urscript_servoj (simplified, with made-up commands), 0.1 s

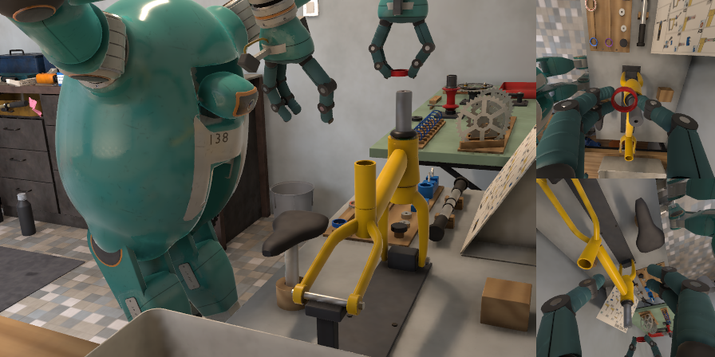R joints 105 83 -70 127 111 -70 -92, 384 -145 361, 12 33 -94, -94 34 0, 58, tips 0 -38 145, 12 37 147, -12 37 147. L joints 128 62 -95 100 -60 85 61, 447 142 387, -3 0 -100, 100 2 -3, 28, tips 0 23 145, 12 -23 146, -12 -22 146. Torso joints 464. Base. Camera 743 -920 522, -47 83 -30, 88 47 -6
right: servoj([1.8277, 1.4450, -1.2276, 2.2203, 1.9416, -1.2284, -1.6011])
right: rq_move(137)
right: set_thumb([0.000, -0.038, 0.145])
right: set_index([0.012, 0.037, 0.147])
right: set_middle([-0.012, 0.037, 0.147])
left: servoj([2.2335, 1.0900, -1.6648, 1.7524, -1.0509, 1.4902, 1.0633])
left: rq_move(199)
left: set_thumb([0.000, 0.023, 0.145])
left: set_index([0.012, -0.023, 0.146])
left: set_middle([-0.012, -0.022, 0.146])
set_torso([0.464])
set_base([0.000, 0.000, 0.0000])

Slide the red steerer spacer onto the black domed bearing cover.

right: servoj([1.8287, 1.4448, -1.2270, 2.2207, 1.9421, -1.2287, -1.6003])
right: rq_move(139)
right: set_thumb([0.000, -0.037, 0.145])
left: servoj([2.2301, 0.9479, -1.6460, 1.6217, -1.0431, 1.4951, 1.0817])
left: rq_move(229)
left: set_thumb([0.000, 0.010, 0.141])
left: set_index([0.012, -0.013, 0.143])
left: set_middle([-0.012, -0.012, 0.143])
set_base([0.000, 0.000, 0.0001])
